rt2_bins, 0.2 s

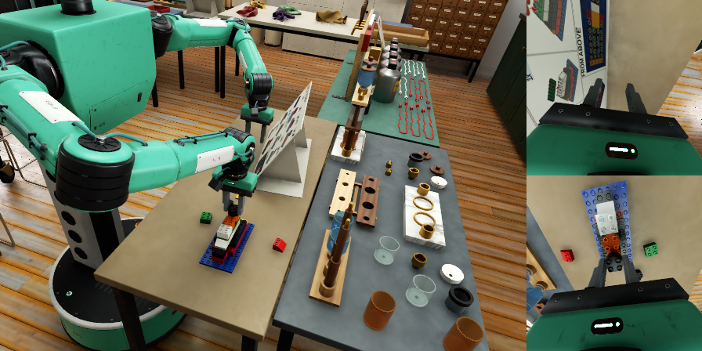R 519 -39 832, -1 0 -100, -100 -10 1, 30. L 415 347 833, -1 -2 -100, -100 -9 1, 45. Base. Camera 824 -685 1475, -27 76 -59, 92 38 8

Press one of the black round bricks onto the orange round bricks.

0 127 129 128 128 128 128 255 128 128 128 128 128 128 150 128 128 128
